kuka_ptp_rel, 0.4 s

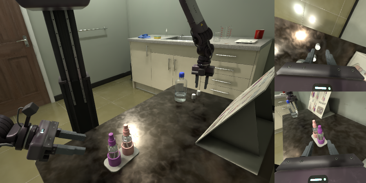R joints 16 26 -43 63 -50 15 -3, 419 -23 112, 11 88 -47, 99 -13 0, 48. L joints 41 74 -122 55 -10 22 -142, 193 663 61, 0 0 -100, 83 55 0, 38. Torso joints 931. Base. Camera 820 2 436, -84 35 -42, 41 91 -6

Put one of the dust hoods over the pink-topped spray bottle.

L: PTP_REL {A1 -1.21, A2 -0.44, A3 0.23, A4 -0.44, A5 0.93, A6 0.06, A7 1.02}
L: GRIP(41.6)
